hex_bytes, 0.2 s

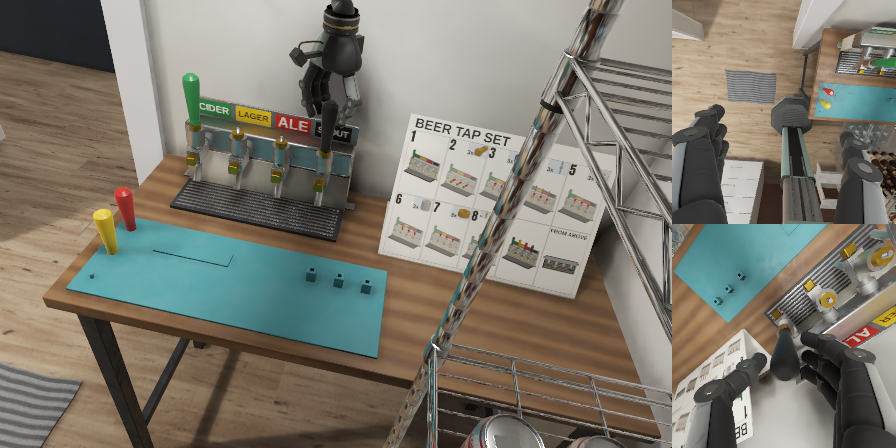R 39 395 765, 1 100 -1, -69 1 72, 39, tips 0 -29 145, 23 27 147, 0 28 147, -23 27 147. L -572 128 760, 0 100 0, 98 0 -17, 126, tips 0 76 145, 23 -74 147, 0 -74 147, -23 -74 147. Base. Camera 671, 8 66 75, 99 -12 0

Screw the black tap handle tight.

7F58028007F98112E1AEF800800800800800800800800800800800800800800800800800800000800800800800800800800800800800800800800800800
